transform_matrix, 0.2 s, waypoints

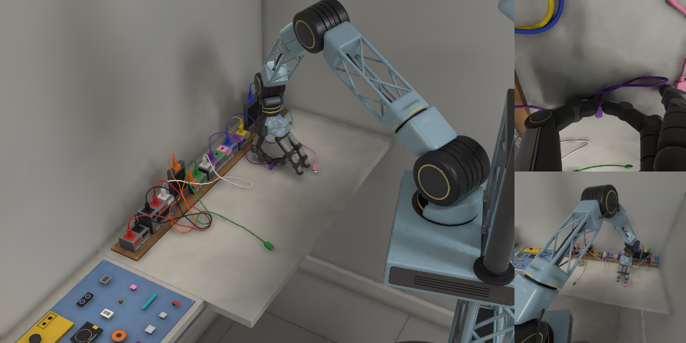R 609 -439 827, -10 22 -97, -98 14 13, 6, tips 0 -16 158, 30 106 171, 0 13 160, -30 105 171. Base. Camera 122 1434 2290, 22 -76 -61, -96 -27 -2
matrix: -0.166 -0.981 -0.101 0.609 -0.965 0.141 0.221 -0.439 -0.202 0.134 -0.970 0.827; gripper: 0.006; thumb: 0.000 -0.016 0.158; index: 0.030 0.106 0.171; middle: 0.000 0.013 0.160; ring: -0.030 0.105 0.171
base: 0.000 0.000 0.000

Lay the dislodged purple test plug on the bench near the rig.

matrix: -0.168 -0.981 -0.102 0.609 -0.965 0.142 0.221 -0.439 -0.203 0.136 -0.970 0.827; gripper: 0.000; thumb: 0.000 0.005 0.144; index: 0.030 0.101 0.174; middle: 0.000 -0.020 0.135; ring: -0.030 0.102 0.172
